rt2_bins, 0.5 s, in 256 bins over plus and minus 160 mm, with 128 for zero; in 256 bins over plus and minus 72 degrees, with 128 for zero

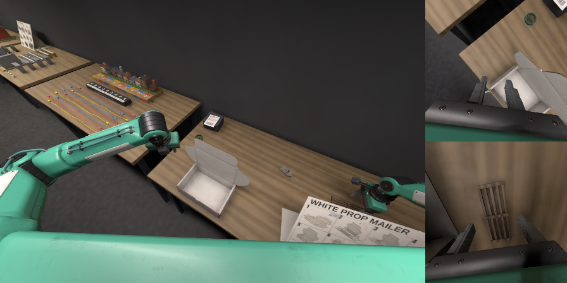R 382 -665 56, 0 0 -100, 92 -39 0, 85. L 503 198 282, 30 7 -95, 20 -98 -1, 35. Base. Camera 131 1 783, 65 2 -76, 3 -100 0

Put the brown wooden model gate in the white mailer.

0 128 127 97 128 128 129 58 128 128 128 128 128 128 173 128 128 128
